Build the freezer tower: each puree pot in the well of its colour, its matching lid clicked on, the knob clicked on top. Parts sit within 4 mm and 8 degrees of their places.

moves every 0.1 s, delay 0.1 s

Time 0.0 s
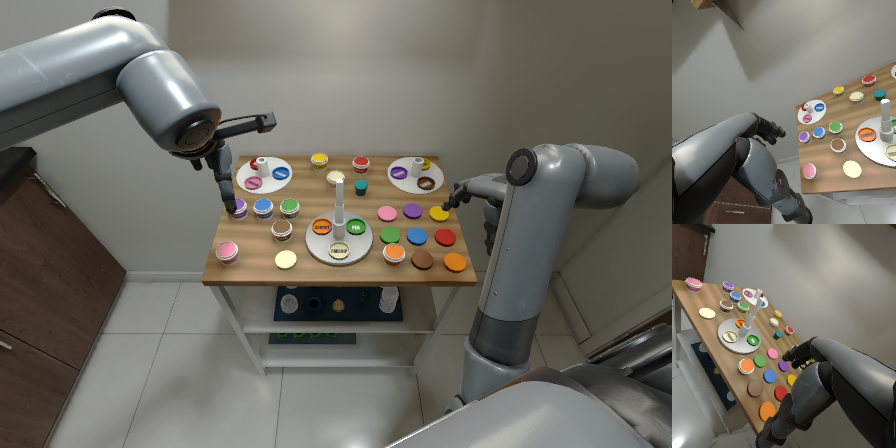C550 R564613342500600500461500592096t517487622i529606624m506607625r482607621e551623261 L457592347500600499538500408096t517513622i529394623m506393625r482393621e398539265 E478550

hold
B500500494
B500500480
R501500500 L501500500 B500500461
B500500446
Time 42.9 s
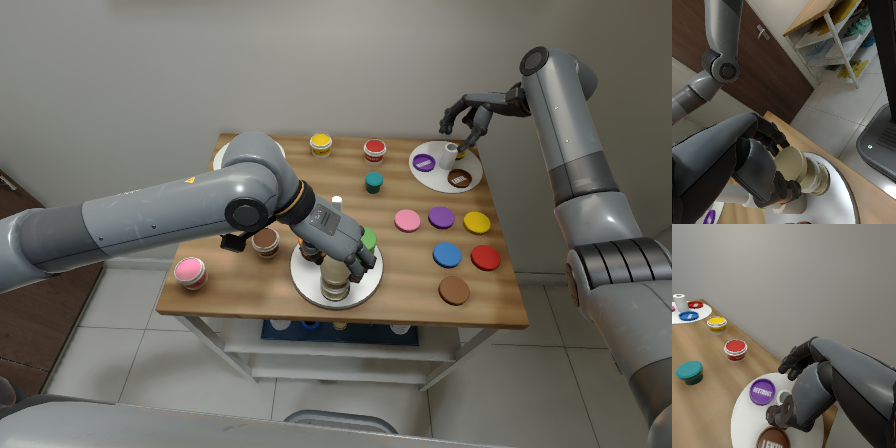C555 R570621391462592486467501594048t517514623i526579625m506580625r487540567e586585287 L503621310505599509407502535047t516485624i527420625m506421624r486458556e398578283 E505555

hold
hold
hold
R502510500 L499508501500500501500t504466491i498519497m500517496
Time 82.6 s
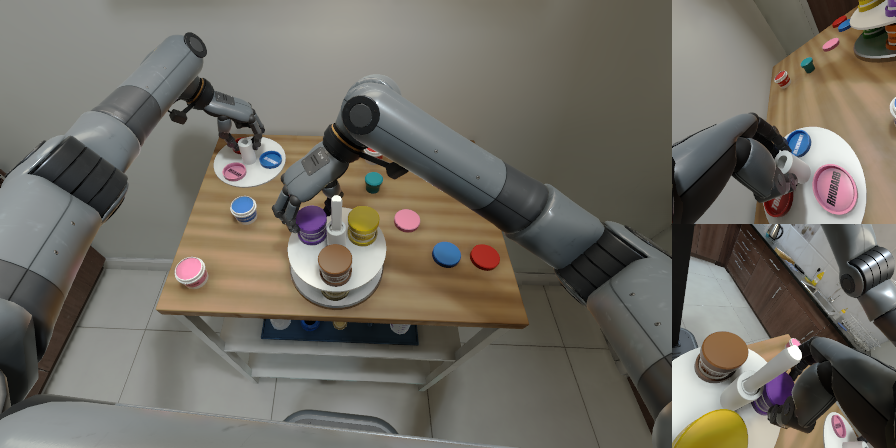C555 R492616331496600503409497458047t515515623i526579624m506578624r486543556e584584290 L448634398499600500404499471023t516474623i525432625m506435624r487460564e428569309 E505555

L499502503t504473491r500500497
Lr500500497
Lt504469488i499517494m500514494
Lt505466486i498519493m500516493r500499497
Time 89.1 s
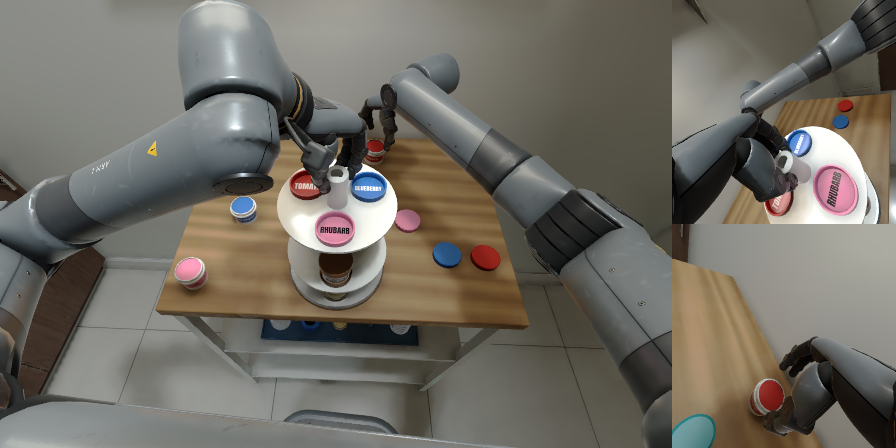C555 R527628399500600501447499585063t517507623i527586625m506587624r487540567e574578296 L503583324499600500433499425023t516474623i525433624m506436624r486457556e410580293 E505555

R500521500 L500528500
R500520501 L500531501
R501517500 L500526501
R500511500t500504500i500497500m500497500 L500519501
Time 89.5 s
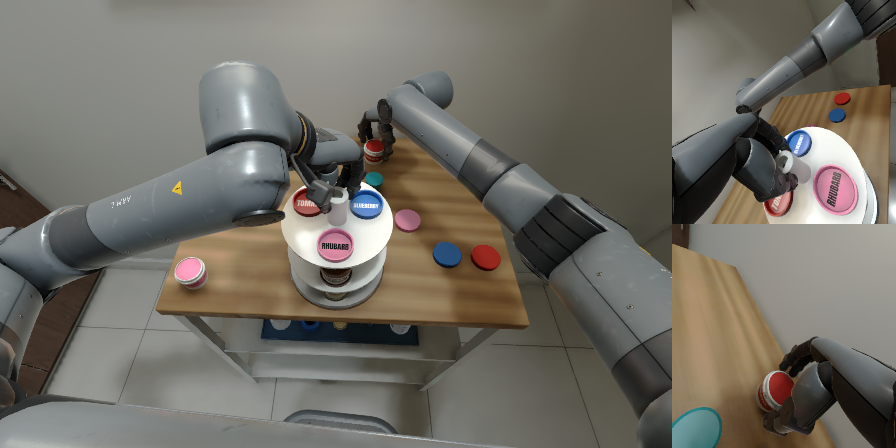C555 R527637399501600501447500585063t517507623i527586625m506587624r487540567e571579296 L504595324499600500433499425023t516474623i525433624m506436624r486457556e408585288 E505555

R500506500t500509500i499491500m500492500 L500512501
R500503501t500513500i499488500m500488500 L500507501
Rt500512500i499488500m500488500 L500503501
Rt500510500i499493500m500489500
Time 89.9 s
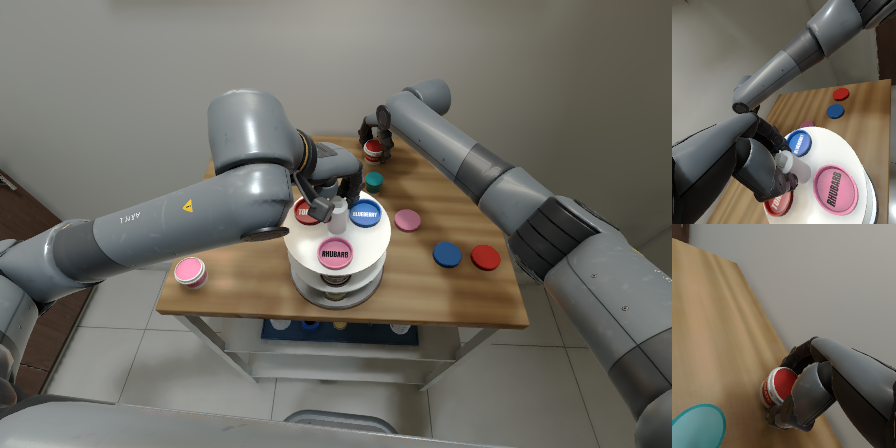C555 R527640399500600501447500585045t517516623i526577625m506578624r487540567e570580296 L503600324499600500433499425023t516474623i525433624m506436624r486457556e407587285 E505555

Rt501507499i500496499m500499499r500500499 Lt505471490i499516495m500511496
Rt502519496i499491498m500496498r500500497
Rt503529492i499486497m500491496
Rt503527493r500500497
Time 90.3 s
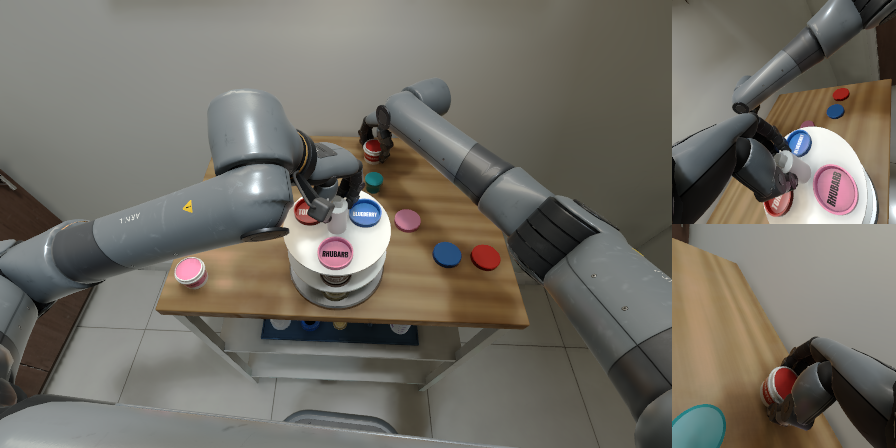C555 R527639399500600501447500585041t517519623i526577625m506575624r487541565e570580296 L503600324499600500433499425023t517474623i525433624m506436624r486457556e407587285 E505555

Rt503528492i498481496m500486496r500500497 Lt502485496i499508498m500506498
Rr500500497 L500500501t499500500i500501500m500501500
Rr500500497 Lt500501500i500499500m500499500
Rt503525494i499483497m500488497r500500497 L500499501t500501500i500498500m500498500
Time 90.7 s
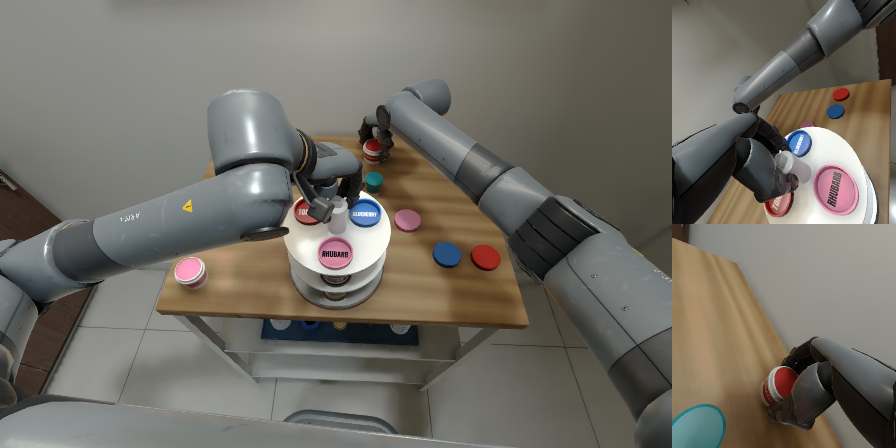C555 R527640399500600501447500585039t516519623i526577625m506574624r487541561e570580296 L503600324499600500433499425026t516476624i525432625m506436625r486457556e407587285 E505555

Rt502519496i499486498m500491498 L500498500t500501500i500497500m500497500
Rr500501497 L500495500t500501500i500497500m500497500
L500488502t500507500i501492500m500490500r500501504
Rt503520496 L500479505500502500500t500510500i501490500m500488500r500501505
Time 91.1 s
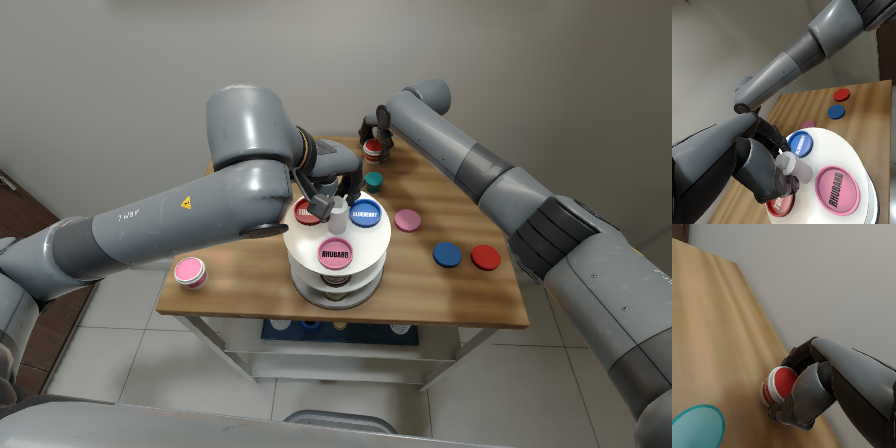C555 R527639399500600501447500585040t516519623i526576625m506575624r487541558e570580295 L503598324499600500433499425031t517478624i526429625m506432625r486457556e407587285 E505555

R500492500r500501499 L498473514500506500500t500508500i501493500r500501505
R500479499 L494470527500511500500t500504500r500501506
R498466495 L486473535500515500500i500499500m500497500r500501505
R495458487t502522495i499486497 L478478537500516499500t500506500i501494500m500493500r500501504
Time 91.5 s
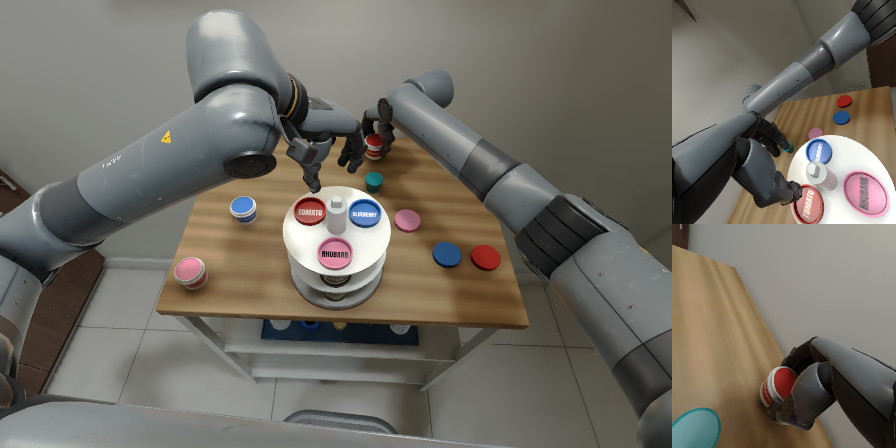C555 R527633399501600501447500585040t517518623i526576625m506574624r487542557e571579295 L501587333499600500425499434049t517486624i526421625m506421625r487459563e408582290 E505555

R492457478500502500500t503525494i499484497m500490497e526498494 L470487534501514499500i501493500m500493500r500500502
R487461471500503500500t503528493i499483497m500488497 L462497529501512499500
R482466466499504500500t503530492i499482496 L459509522500510499500i500498500r500500501
R478470464499506500500 L459520516500507500500
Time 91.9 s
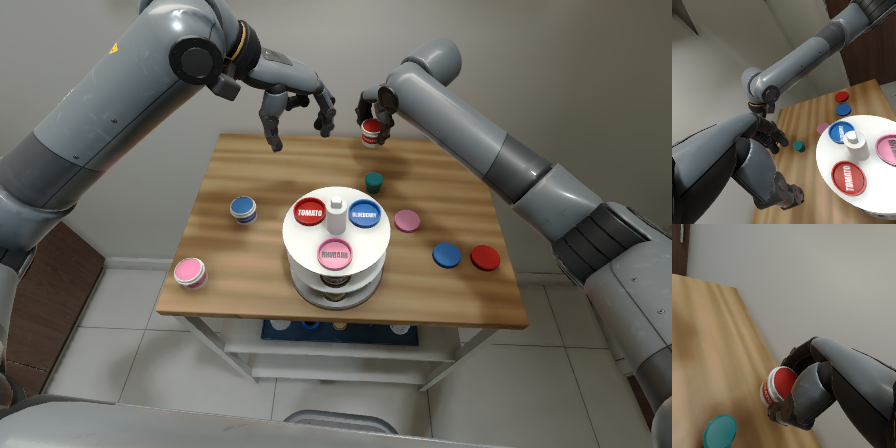C555 R523616389500600502450499587040t517519623i526576625m506574624r486542557e582580292 L487583347500600500413500451061t517492624i527414625m506414625r487459566e404577289 E505555

R475473464499507500500m500488496 L461528512501505500500
R473476464499508500500 L464533509500503500500
R472480463499508500500 L467536506500502501500
R471482461499508500500 L470539504
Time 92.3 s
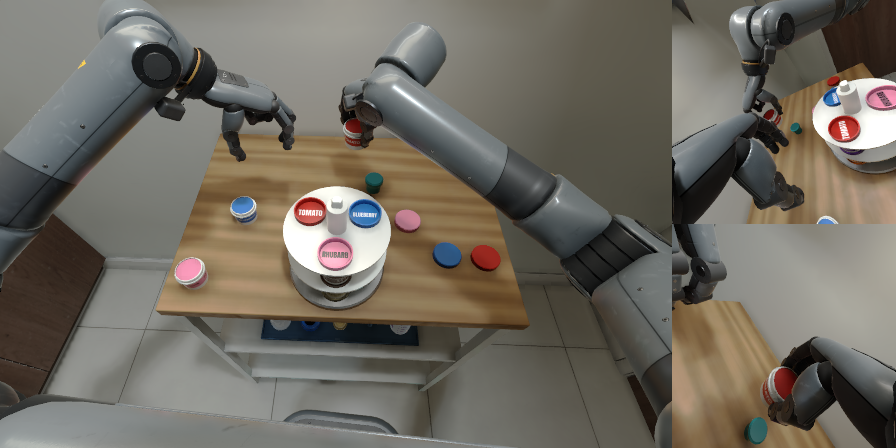C555 R512605373500600501460499592039t516519623i526576625m506574624r486542557e585582290 L471596352501600500410501457062t516492624i527414625m506414625r487460567e397580280 E505555

R471485460499509500500 L473541503
R471488458499509500500 L476544502
R473491457499509500500e488506501 L479543502500501500500
R476494455499508500500e488507500 L483542502
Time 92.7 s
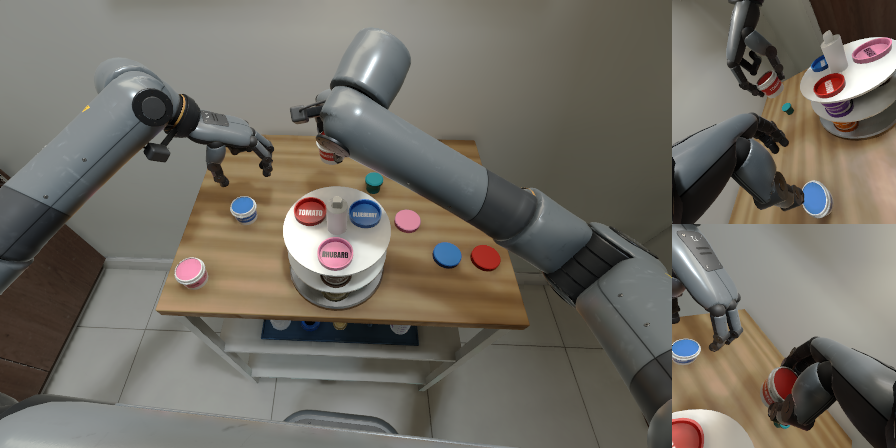C555 R500598356500600501472499596039t516519623i526576625m506574624r486542557e581585290 L459615353501600500409501458062t516492624i527414625m506414625r487460567e394584271 E505555

R481496454499507500500e489509498 L487535502
R486499454499506500500e492511495 L492524501
R492501461499504500500 L496513500
R497502473
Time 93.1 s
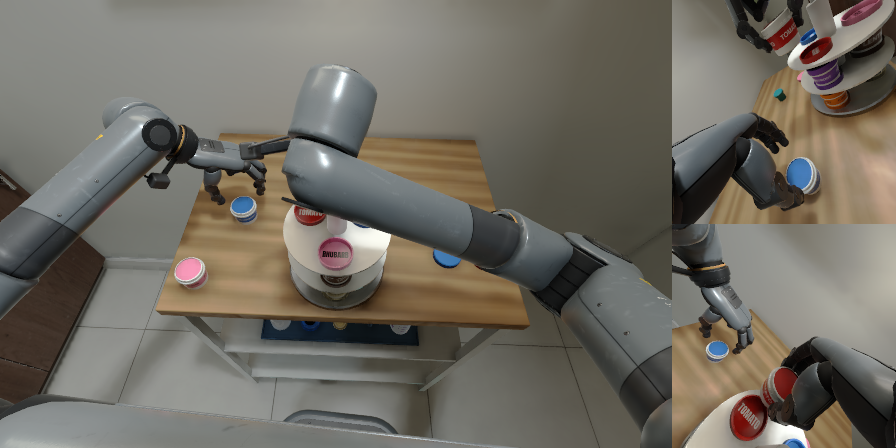C555 R493597336500600501482499598039t516519623i526576625m506574624r486542557e577589288 L454628354501600500409501459062t516492624i527414625m506414625r487460567e394588266 E505555

R499502485t505530492 L500501500
hold
hold
R500500499
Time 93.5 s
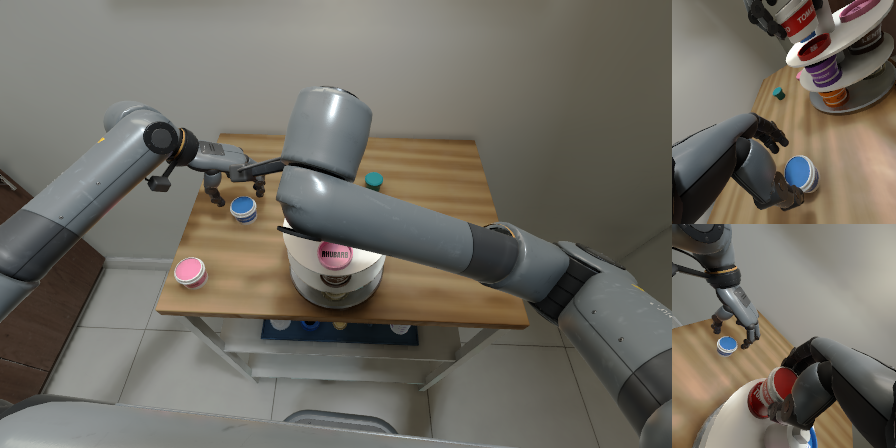C555 R493598331500600500483500599040t517519623i526576625m506574624r486542557e576591287 L454628354501600500409501459062t516492624i527414625m506414625r487460567e394588266 E505555

hold
hold
hold
R500505499501500500500 L500508500
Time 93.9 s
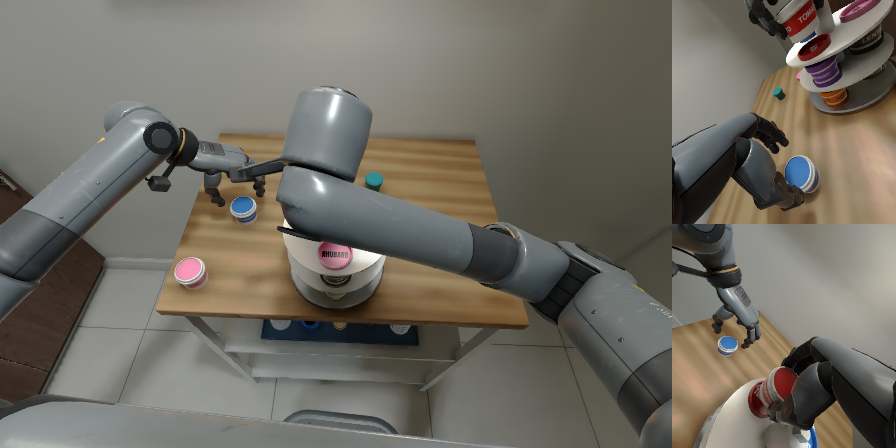C555 R493598330500600500483500599040t517518623i526576625m506574624r486542557e576591287 L454628354501600500409501459062t516492624i527414625m506414625r487460567e394588266 E505555

R500511498 L499517500500500501500
R501514498 L499522500
R501513499501500501500 L500520501
R501511500 L501516500
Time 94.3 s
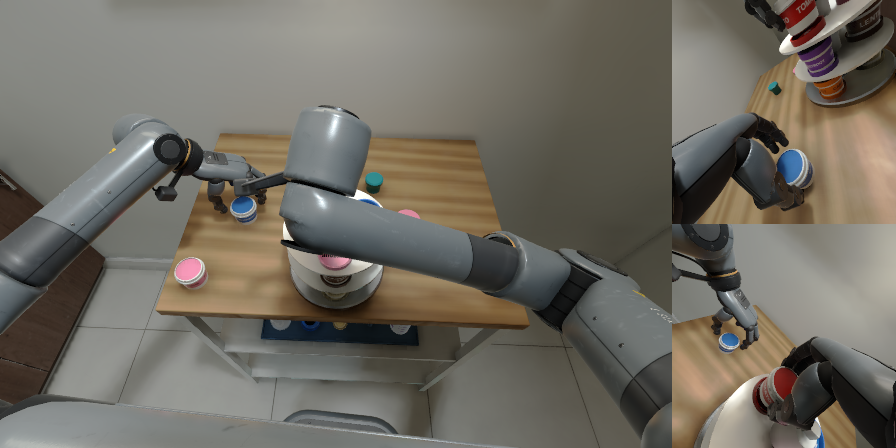C555 R493602330500600501483499599040t517519623i526576625m506574624r486542557e578593285 L454636354500600500409500459062t516492624i527414625m506414625r487460567e395590266 E505555

R500508500t503523495i499486498m500491498 L500511500t500497500i500503500m500503500
Rt501508499i500495499m500497499 L499506500t500492500i499508500m500508500
Rt500499500i500501500m500501500 Lt500488500i499512500m500512500
Rt500499500i500501500m500501500 L500501500t500489500i499512500m500512500
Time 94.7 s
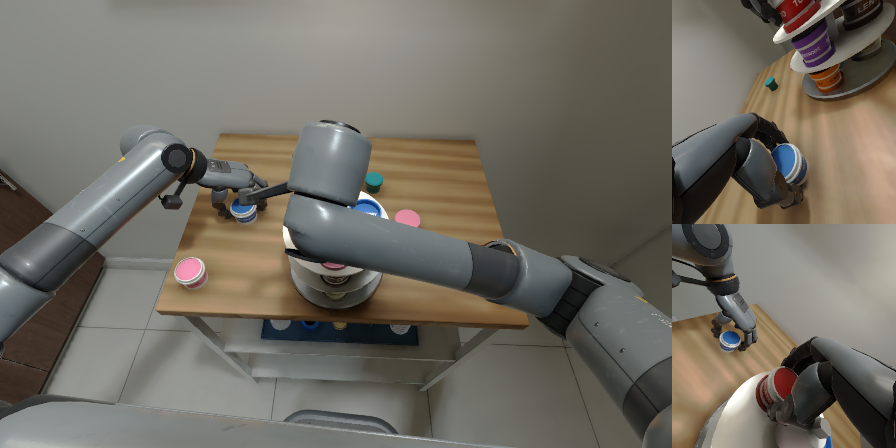C555 R493605330499600502483498599041t517518624i526577625m506574624r486542557e579594284 L454640354500600500409500459052t517488624i527419625m506419625r487460567e396591265 E505555

Rt500498500i500502500m500502500 Lt500490500i499507500m500507500
Rt500498500i500502500m500502500 Lt500503500i500499500m500505500
Rt500494500i501505500m500506500r500499502 Lt501491499i500506499m500504499r500500499
R500499500t500491500i501509500m500510500r500499505 Lt502479496i499512498m500509497r500500497
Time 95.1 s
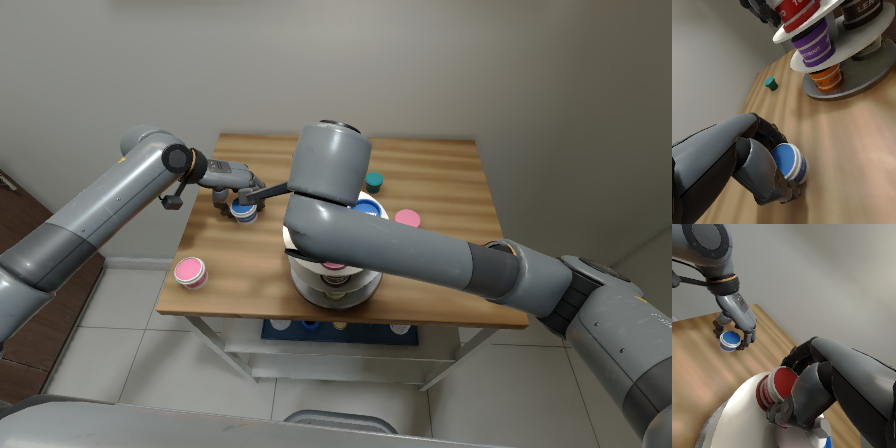C555 R493605330499600502483498599046t517515624i526579625m506577624r486542557e579594284 L454640354500600500409500459043t516485624i526423625m506427625r487460567e396591265 E505555

Ri501506500m500508500r500498506 Lt503468492i499516497m500513495
Rt500496500r500499506 Lt503473493i499514497m500511496r500500497
Rr500499505 Lt502478495m500511497r500500497
Lr500500497
